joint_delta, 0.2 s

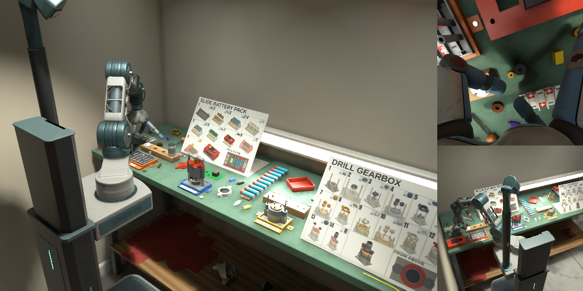R joints -50 12 28 98 0 54 11, 485 377 53, 0 -1 -100, 89 45 -1, 22, tips 0 -21 128, 124 0 138, 0 21 127, -124 0 138. Torso joints 577. Base. Camera -602 -1014 791, 72 56 -41, 62 -78 1

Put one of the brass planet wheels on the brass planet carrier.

R501498524507500469500499t500500500i500500500m500500500r500500501 B500500500
